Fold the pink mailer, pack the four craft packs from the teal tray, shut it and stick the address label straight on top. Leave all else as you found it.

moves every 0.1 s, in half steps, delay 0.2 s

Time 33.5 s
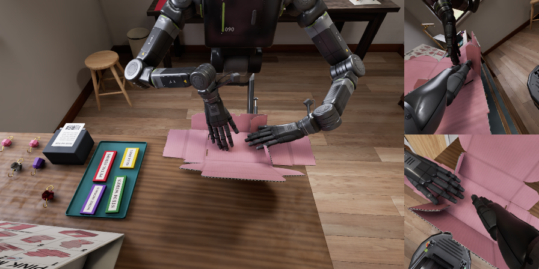C548 R520658410534584542507542409029t555604574i527643597m504653602r483645598l460621587e434626449 L560674394472596500596528501029t555396574i526358599m504346602r482355598l460378586e639631454

L496502501500500500500i501496495
Rr494491508 Li501495494
Lt502501501i501495493l500501501
Li500496495
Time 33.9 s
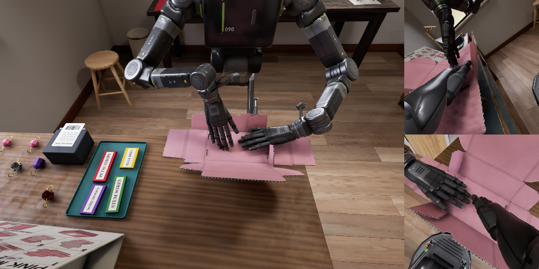C548 R520658410534584542508542410030t555604574i527643597m504653602r482645597l460621587e434626449 L555677395468595500595532501027t554395574i526361603m505346602r482355598l460377585e636634455

Lt503501501
Lt503502501i500501500
hold
Lt504502501i500497496
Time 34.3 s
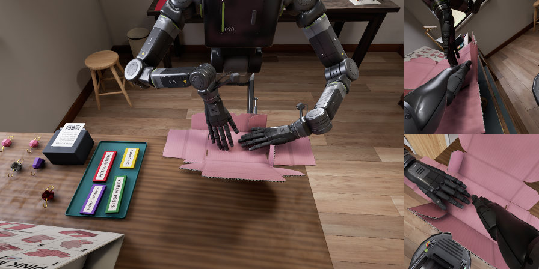C548 R520658410534584542508542409030t555604574i527643597m504653602r482645597l460621587e434626449 L555677395468595500595532502028t554395574i526359600m505346602r482355598l460378586e636634455

hold
Rr494491509 Lt503501500
Rm494490509 L497500500t503502500e489514508
Lt504502500i500501500e476530518
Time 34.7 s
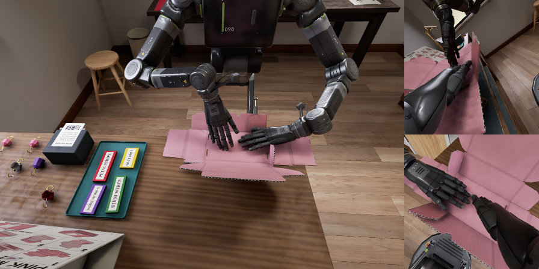C548 R520658410534584542508542409030t555604574i527643597m504653602r482645597l460621587e434626449 L555677395468595500595532502028t555396574i526360601m505346602r482355598l460378586e636634455

L497500500t503502501i501497496e466538522
Lt502501501e463536522
Rl500502497 Le460534522
L511494497499500496500t502501500e470524515
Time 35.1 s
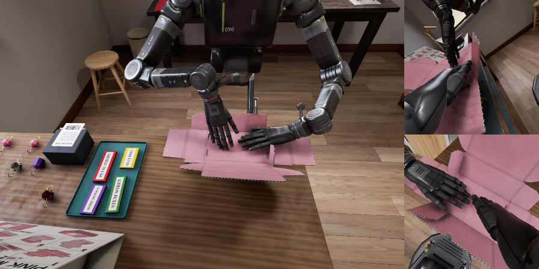C548 R520658410534584542507542409030t555604574i527643597m504653602r483645598l460621587e434626449 L555677395467595500595533502028t555396574i526361602m505346602r482355598l460378586e632639458

L550478488499500484500t503501500e507496499
Rr494491508 L587464480499500476500i500501500
L606464481499500479500i500497496
Rm494490510 L613468485500500486500t499500500
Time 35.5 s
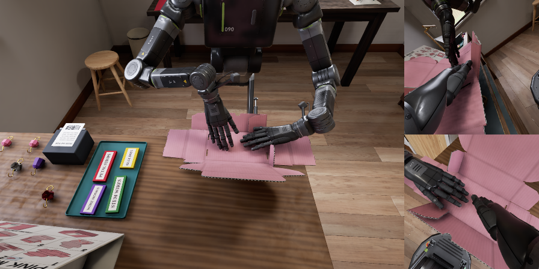C548 R520658410534584542508542410030t555604574i527643597m505653602r483645598l461621587e434626449 L557676394469595500595531502029t556396575i527359600m505346602r482355598l460378586e627643460

L615474490500500489500t498499500
L611474491502500490500t498499500
L612476492502500490500
L610480505500492494500i500501500
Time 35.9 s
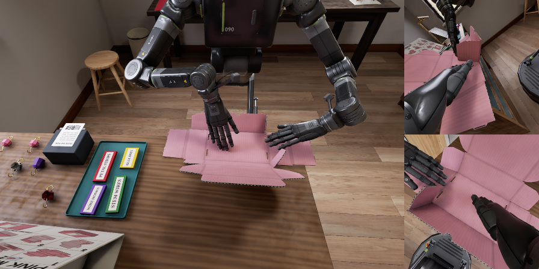C548 R520658410534584542507542410030t555604574i527643597m504653602r482645597l461621588e434626449 L583669391483599499599517502029t557397575i526359600m505346602r482355598l460378586e639635460

L598496536500474503500i500498497
L584510564497458511500
L569514575497452514500t501500500e541494644
L561514575495452515500i501496495e513506643
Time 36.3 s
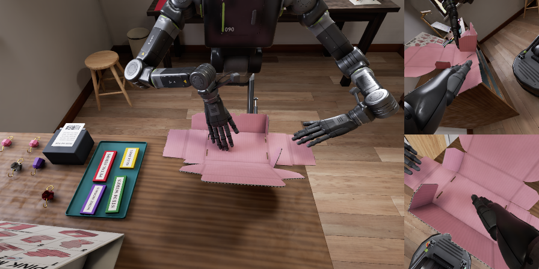C548 R520658410534584542507542409029t555604574i527643597m504653602r482645598l461621588e434626449 L606665393486599498599514510028t556396575i526361602m505346602r482355598l460378586e650628468

L539524579495452515500t499500500e487516648
L515536588496450513500e460520658
L488544597494448511500i500501500e435522663
L467548598494450508500i500498497e409520659
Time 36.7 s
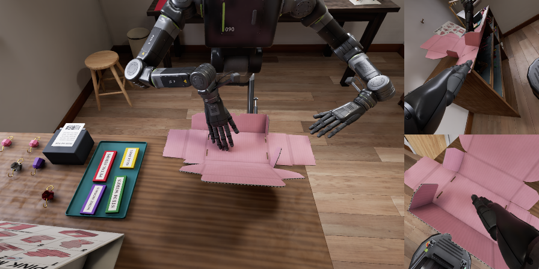C548 R520658410534584542507542410030t555604574i527643597m504653602r482645597l461621588e434626449 L619669409477597488587526542029t556396574i526359600m505346602r482355598l460378586e654628498

L448554578494456508500i500497496
Rm493490510r494491509 L430560540493464507500
L431554500496476504500
L450528471499486501500
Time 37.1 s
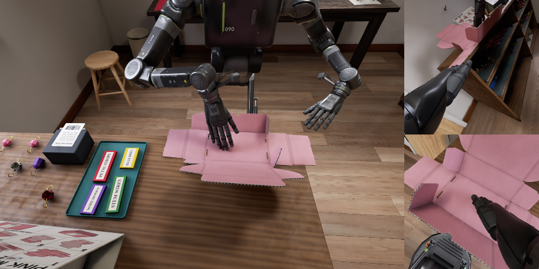C548 R520658410534584542508542410030t555604574i527643597m504654602r482645597l461621588e434626449 L615677427476594476567534566028t555396575i526361602m505346602r482355598l460378586e636633530

L467506457500494500500
Rr494491510 L471498453500496500500
L481480460500500500500
L492450472500506500500
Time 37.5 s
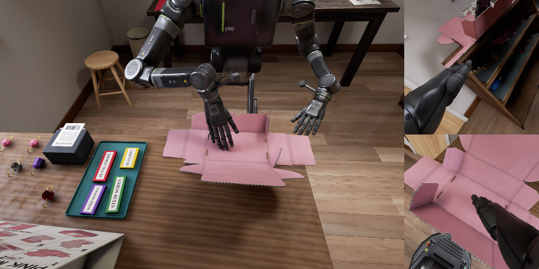C548 R520658410534584542508542410030t555604574i527643597m504654602r482645597l461621588e434626449 L603686426478593469555538575029t555396575i526360601m505346602r482355598l460378586e626639531

Rr495487512 L502430473500518500500
Rr494492508 L505428462500532500500
Rm493490509r494492507 L502432451500542500500m499499499
L494434445500548500500m499499499e564486388
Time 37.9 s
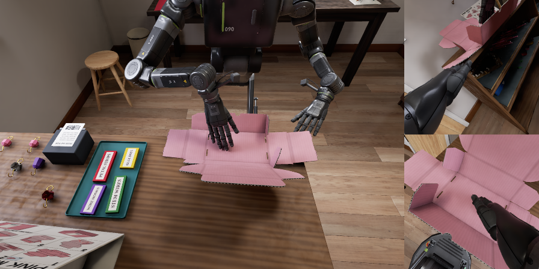C548 R520658410534584542508542410030t555604574i527643597m504654602r482644599l461621588e434626449 L600679419477593470557538573028t555396575i526360601m505347602r482355598l460378586e631640524

Rm494490509r495488510 L484436449501550501500e550486382
Rm494490509r495491507 L474440456501550501500i501496494e538484383
Rr495492507 L463446464500548500500i501496494e522484390
L451452469500544500500m500499498e505490398
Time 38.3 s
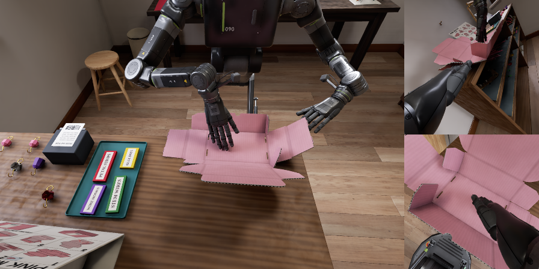C548 R520657410534584542507542410029t555604574i527643597m504653602r482645598l461621588e434626449 L600664408468593480579538549028t555396575i526360601m504347603r482355598l460378586e645637502

L437464480500532500500i500501500
Rm494490510 L425474494500516500500m501498497
Rr495491509 L418486504i500497496m501498498
L416496508m501499499
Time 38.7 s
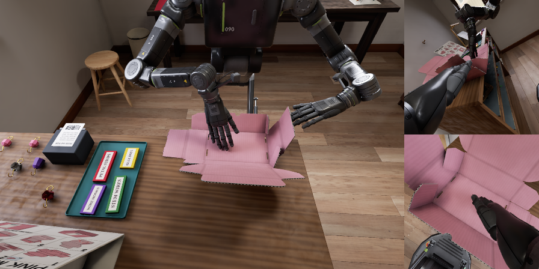C548 R520658410534584542507542409029t555604574i527643597m504653602r482644597l461621587e434626449 L590654402464593491590537522028t555396575i527359601m503348603r482355598l460378586e647635481

L433502506m501499500
Rr495492508 L465502501m501499499
L482500490500506494500m502499499
L476498478503516483500i500501500
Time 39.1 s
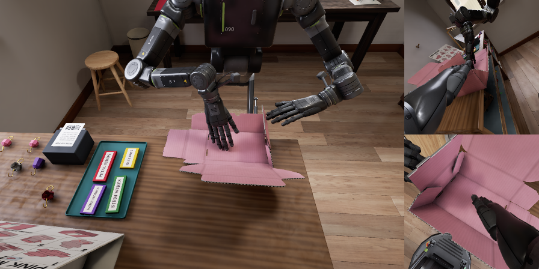C548 R520658410534584542507542409030t555604574i527643597m504653602r482645597l461621587e434626449 L575652403464593492591537521028t555396575i526360601m503347602r482355598l460378586e642639477

Rr496492508l499502497 L469500468505520473500i500497496
L474506467505520468500
L484514474504516463500m498501501
Rm494490510 L495520483502510459500m497502502
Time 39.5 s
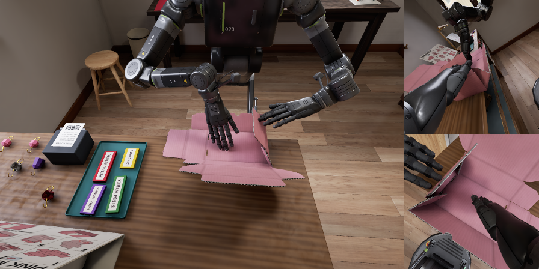C548 R520658410534584542507542410030t555604574i527643597m504654602r482645597l461621587e434626449 L570653400473596496595527513029t555396575i526361602m506345600r482355598l460378586e640637466

L502518490503504466500i501499498m496503504
L503512494503500480500i500499498m497504505
Li500499499m498504505
Li499499498m498505506r500501501
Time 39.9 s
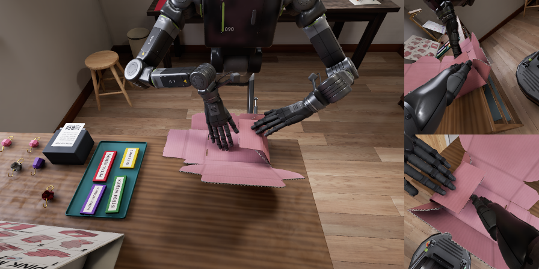C548 R520658410534584542507542410030t555604574i527643597m505653602r482645597l460621588e434626449 L569655397494600499600506505032t555396575i527357597m506343597r482355597l460378586e636633453

Lm498505506
Li499500498m498506507
Rr495491508 Li499499498
Li499499498m499506507r500502502
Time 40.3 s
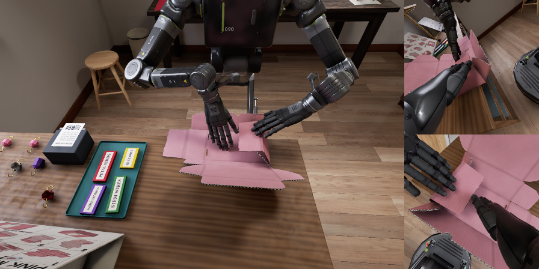C548 R520658410534584542507542410030t555604574i527643597m505654602r483645597l460621588e434626449 L569655396499600500600501504032t555396575i527356597m504344599r482354596l460378586e636633453

Rm493489509 Li499499497m499507507
L503502497i499499497m499507507
L510476499501498504500i499498495m499507507
Rm493488510r495491509 L518440499500496514500i500497494m499507507r500502502
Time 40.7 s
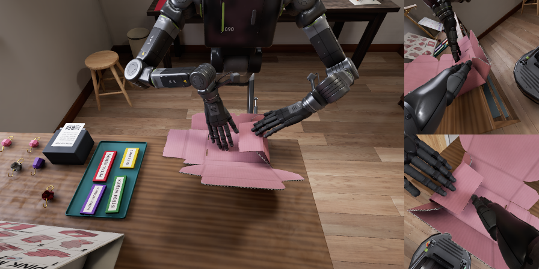C548 R520658410534584542507542410030t555604574i527643597m505653602r483645597l460621588e434626449 L569655396499600500600501504031t555396575i527357597m504345600r483355597l460378586e636633453

L530420502500492508500i501497496m499507507r500499500
L538416505500488497500i501498497m499505505
Rm493490510r495492508 L539418506502488490500m500501502r500499499
L539420506502488487500m501496496
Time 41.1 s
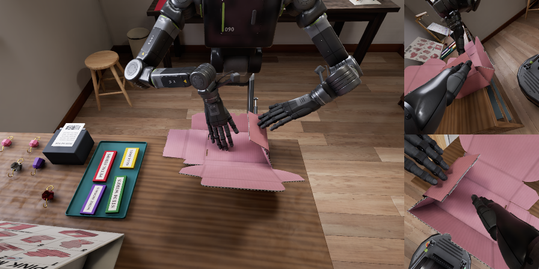C548 R520658410534584542507542409029t555604574i527643597m504652602r483644598l460621588e434626449 L572645397492600499599508507027t555396575i526356596m504353607r483356598l460378586e639630453

L528446503502490490500i500498498m501493493
Rm493489511r495492507 L510476502503494494500m501494494r500501500
L473488507514478495500i501498497r500501500
R497524511m493490510 L440484516527454491500i500499499m500499499r500497496e464504463
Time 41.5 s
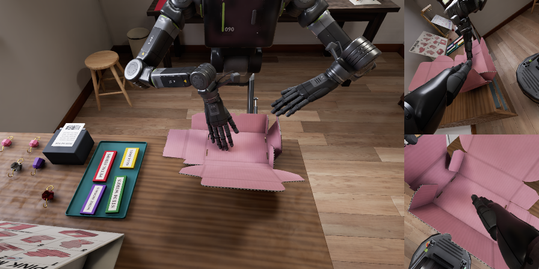C548 R520658410534584542507542409029t555604574i527643597m504653602r482644598l460621588e434626449 L580630398500600499599501515028t555396575i526356597m504350605r483357601l460378586e644622450

R498512507521502499500m493491509r495493507 L420480521534438489500i500501501
R501494501521506499500r495493507 L418478521536434491500i500502502e461482445
R504478496520508498500 L419478522536434491500i500501501r499496495e476456443
R507468493516508499500m496492508r498496504 L423478527537434489500i500501500e478442443
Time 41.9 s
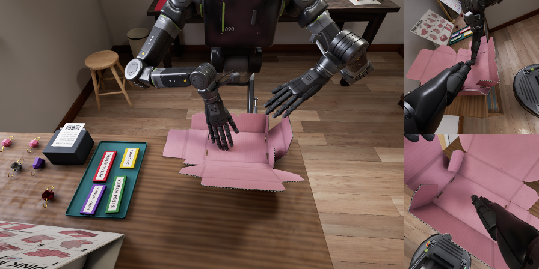C548 R520657410534584542507542410029t555604574i527643597m504653603r482644598l460621588e434626449 L573628401503599513593493536031t555396575i527354595m504347602r483360603l460378586e638622443

R506474494m498494505r502502498 L423478527537434489500e467446443
R500486497m505504496r504506494 L426482527536434491500e464448446
R465496498494482500500m506507493r504506494 L436520517527446493500e477470467
R425498497483458500500m505508493 L450566503517460498500e486510497
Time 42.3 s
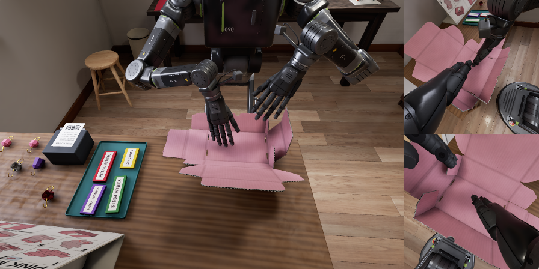C548 R522652409536581546503549413025t555604574i527643597m498644612r478638605l460621588e437624445 L556623406498592539566472570030t555396575i527357597m504347602r483358601l460378586e632612431

R403498494477444500500m502506494r501502498 L458594496513468502500
R398498495477442500500m501503496 L462600495510470502500i500500501
R397498494476442501500 L462604495510470502500
R397500494476442501500m500499500 L462600495508470503500r500501500
